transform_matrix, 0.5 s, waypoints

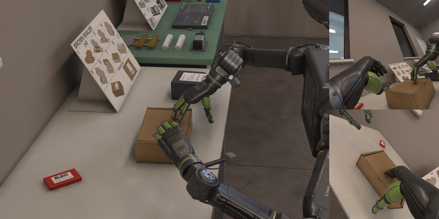R 453 -26 879, 11 3 -99, 93 35 11, 96, tips 15 -12 123, 21 106 124, 4 108 125, -13 107 122, -28 103 103. L 503 192 949, 30 -88 -36, -42 22 -88, 26, tips 15 -26 124, 21 -67 125, 4 -67 125, -12 -67 121, -28 -70 110. Base. Camera 372 1540 1724, 10 -89 -45, -100 -9 -4
right matrix: -0.350 0.930 0.109 0.453 0.937 0.349 0.028 -0.026 -0.012 0.112 -0.994 0.879; gripper: 0.096; thumb: 0.015 -0.012 0.123; index: 0.021 0.106 0.124; middle: 0.004 0.108 0.125; ring: -0.013 0.107 0.122; little: -0.028 0.103 0.103
left matrix: -0.857 -0.419 0.301 0.503 -0.416 0.216 -0.883 0.192 0.305 -0.882 -0.360 0.949; gripper: 0.026; thumb: 0.015 -0.026 0.124; index: 0.021 -0.067 0.125; middle: 0.004 -0.067 0.125; ring: -0.012 -0.067 0.121; little: -0.028 -0.070 0.110
base: 0.000 0.000 0.000

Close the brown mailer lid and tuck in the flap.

right matrix: -0.352 0.931 0.100 0.454 0.936 0.351 0.026 -0.027 -0.011 0.102 -0.995 0.906; thumb: 0.015 -0.011 0.123; middle: 0.004 0.105 0.125; little: -0.028 0.104 0.103
left matrix: -0.857 -0.419 0.298 0.503 -0.414 0.218 -0.884 0.192 0.305 -0.881 -0.360 0.950; thumb: 0.015 -0.027 0.124
